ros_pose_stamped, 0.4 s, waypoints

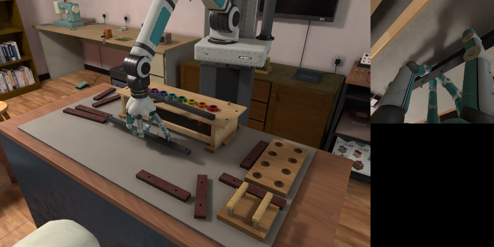R 628 -141 49, 0 0 -100, 97 -26 0, 12, tips 0 -15 145, 93 -30 144, 7 12 144, -7 12 144, -95 -31 143. Base. Camera 1354 310 571, -81 -32 -50, -36 93 0
pose: {position: {x: 0.6284, y: -0.1410, z: 0.0492}, orientation: {x: 0.792, y: 0.610, z: 0.001, w: 0.001}}
gripper: {position: 0.0124}
thumb: {thumb_x: 0.0000, thumb_y: -0.0146, thumb_z: 0.1449}
index: {index_x: 0.0931, index_y: -0.0300, index_z: 0.1435}
middle: {middle_x: 0.0068, middle_y: 0.0122, middle_z: 0.1442}
ring: {ring_x: -0.0069, ring_y: 0.0122, ring_z: 0.1444}
little: {little_x: -0.0946, little_y: -0.0306, little_z: 0.1434}
base: {forward: 0.0000, left: 0.0000, turn_left: 0.000}

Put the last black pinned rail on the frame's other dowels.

pose: {position: {x: 0.5962, y: -0.1292, z: 0.1319}, orientation: {x: 0.792, y: 0.610, z: 0.000, w: 0.001}}
gripper: {position: 0.0000}
thumb: {thumb_x: 0.0000, thumb_y: 0.0099, thumb_z: 0.1271}
index: {index_x: 0.0893, index_y: -0.0288, index_z: 0.1448}
middle: {middle_x: 0.0008, middle_y: -0.0078, middle_z: 0.1323}
ring: {ring_x: -0.0009, ring_y: -0.0088, ring_z: 0.1314}
little: {little_x: -0.0995, little_y: -0.0321, little_z: 0.1398}
